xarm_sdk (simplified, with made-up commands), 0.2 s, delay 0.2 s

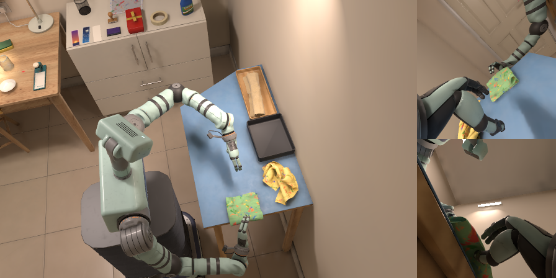R 484 -161 31, 50 87 0, 0 0 100, 24, tips 13 21 104, 18 57 105, 4 57 105. L 487 76 103, 4 -24 -97, -17 95 -24, 58, tips 13 -4 104, 18 -74 105, 3 -74 105. Base. Camera 356 -707 1616, 2 53 -85, 98 -18 -9
right.set_servo_cartesian([483.8, -161.4, 31.4, 90.1, 0.2, 150.2])
right.set_gripper_position(255)
right.move_thumb(12.9, 20.5, 104.2)
right.move_index(17.9, 57.5, 105.1)
right.move_middle(3.5, 57.1, 105.2)
left.set_servo_cartesian([487.5, 75.5, 103.1, -165.9, -0.1, -169.9])
left.set_gripper_position(610)
left.move_thumb(13.0, -4.0, 104.3)
left.move_index(18.0, -74.4, 105.4)
left.move_middle(3.2, -74.5, 105.4)
base.move(0.0, 0.0, 0.0)

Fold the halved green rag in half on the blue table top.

right.set_servo_cartesian([483.8, -161.4, 30.9, 90.1, 0.2, 150.2])
right.set_gripper_position(129)
right.move_thumb(12.9, 25.9, 104.2)
right.move_index(17.9, 52.0, 105.1)
right.move_middle(3.5, 49.4, 105.2)
left.set_servo_cartesian([487.6, 75.7, 103.0, -165.9, -0.1, -169.9])
left.set_gripper_position(609)
left.move_thumb(12.2, -4.1, 104.3)
left.move_index(18.0, -74.6, 105.4)
left.move_middle(3.2, -74.7, 105.5)
base.move(0.3, -0.1, 0.0)
